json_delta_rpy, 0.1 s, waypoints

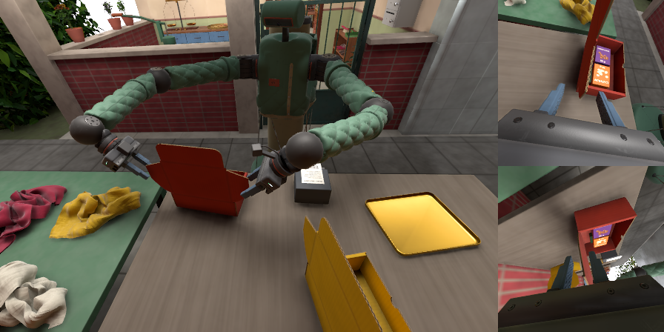R 1012 -314 170, -4 71 -71, -100 -1 5, 30. L 1010 26 168, -2 -70 -71, -100 -1 4, 60. Base. Camera 1466 176 635, -74 -23 -63, -25 97 -6

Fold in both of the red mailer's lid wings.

{"right": {"position": {"x": -1.6, "y": 16.3, "z": -16.7}, "grip": 0.00}, "left": {"position": {"x": -0.9, "y": -15.3, "z": -16.1}, "rotation": {"roll": 0.0, "pitch": -0.1, "yaw": 0.1}, "grip": 0.20}}
